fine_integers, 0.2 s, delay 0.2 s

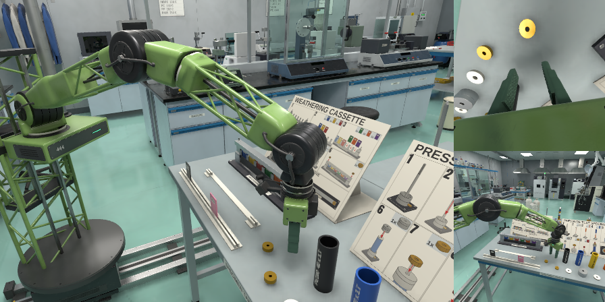R 1107 -302 46, 0 0 -100, -5 100 0, 46. Base. Camera 1138 -853 519, -29 87 -40, 95 30 -4
110696,-30228,4597,732,-31396,51,4581,0,0,0

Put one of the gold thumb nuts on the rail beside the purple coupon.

108605,-34576,4475,4931,-30994,-72,4581,-3,4,0
